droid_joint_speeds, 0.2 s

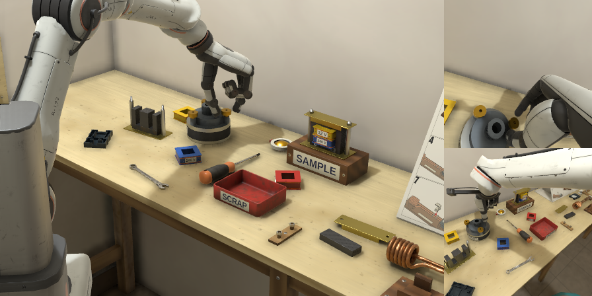R joints 31 27 83 -46 51 45, 643 -422 88, 2 0 -100, 34 -94 0, 18, tips 21 39 177, 21 95 178, 9 61 105, -14 57 94, -31 56 84. Torso joints 371. Base. Camera -1066 -262 799, 90 -8 -43, -8 -100 1

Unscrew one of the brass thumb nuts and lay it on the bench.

[-0.08, 0.09, -0.12, -0.30, 0.34, 0.42, 0.87, 0.000, 0.000, 0.000, 0.000, 0.000, 0.000, 0.000, 0.000, 0.000, 0.000, 0.000, 0.000, 0.000, 0.000, 0.000, 0.000, 0.000, 0.000, 0.00]
